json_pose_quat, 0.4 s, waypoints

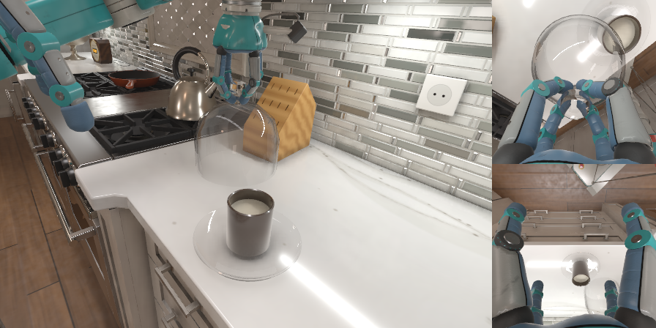R 353 38 1226, 0 0 -100, 0 100 0, 126, tips 0 -73 123, 72 0 123, 0 72 123, -72 0 123. L 498 359 1164, 1 6 -100, 68 -74 -4, 11, tips 0 13 121, 11 0 121, 0 -11 121, -13 0 122. Camera 545 -127 1287, -5 88 -46, 100 8 5
{"right": {"position": [0.353, 0.038, 1.226], "rotation": [0.001, 0.000, -1.000, 0.000], "gripper": 0.126, "thumb": [0.000, -0.073, 0.123], "index": [0.072, 0.000, 0.123], "middle": [0.000, 0.072, 0.123], "ring": [-0.072, 0.000, 0.123]}, "left": {"position": [0.498, 0.359, 1.164], "rotation": [0.026, -0.931, -0.363, -0.013], "gripper": 0.011, "thumb": [0.000, 0.013, 0.121], "index": [0.011, 0.000, 0.121], "middle": [0.000, -0.011, 0.121], "ring": [-0.013, 0.000, 0.122]}}

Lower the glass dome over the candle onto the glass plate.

{"left": {"position": [0.534, 0.265, 1.166], "rotation": [0.025, -0.932, -0.363, 0.008], "gripper": 0.000, "thumb": [0.000, 0.009, 0.120], "index": [0.004, 0.000, 0.118], "middle": [-0.001, -0.001, 0.115], "ring": [-0.004, 0.000, 0.117]}}
